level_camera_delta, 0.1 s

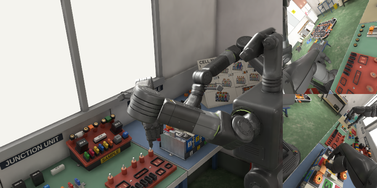R 188 732 1226, 1 100 1, -65 1 -76, 1, tips 15 36 124, 16 58 126, 6 44 74, -10 40 66, -21 39 59. L -20 669 1010, 0 100 0, -17 0 99, 20, tips 15 -22 124, 15 -71 126, 7 -43 74, -10 -40 66, -22 -39 59. Base. Camera 1724, -3 41 91, 100 8 0

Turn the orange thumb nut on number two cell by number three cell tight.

R500501502500450500499t500499500i500500500m500500500r500500500l500500500 L500500501500500500501t500500500i500500500m500500500r500500500l501500499 B500500500
